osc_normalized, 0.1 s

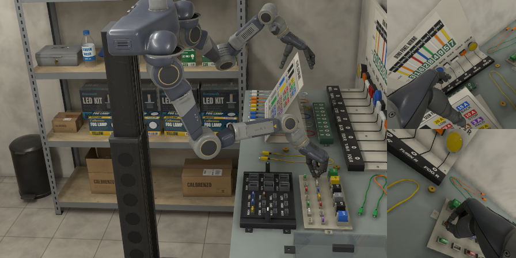R 577 -30 22, 0 -1 -100, 100 -7 0, 0, tips 15 40 124, 18 54 125, 6 44 68, -10 40 60, -21 41 54. L 510 302 322, 0 0 -100, -100 0 0, 96, tips 15 12 123, 21 -106 124, 4 -106 125, -13 -107 122, -28 -104 102. Base. Camera 407 -1758 1035, -14 89 -43, 99 13 -5

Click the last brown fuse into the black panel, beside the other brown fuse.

[0.000, 0.001, 0.025, 0.000, 0.000, 0.000, 1.00, 0.000, 0.000, 0.000, 0.000, 0.000, 0.000, 0.000, 0.000, 0.000, 0.000, 0.000, 0.000, 0.000, 0.000, 0.000, 0.000, 0.000, 0.000, 0.000, 0.000, 0.000, -1.00, 0.000, 0.000, 0.000, 0.000, 0.000, 0.000, 0.000, 0.000, 0.000, 0.000, 0.000, 0.000, 0.000, 0.000, 0.000, 0.000, 0.000, 0.000]
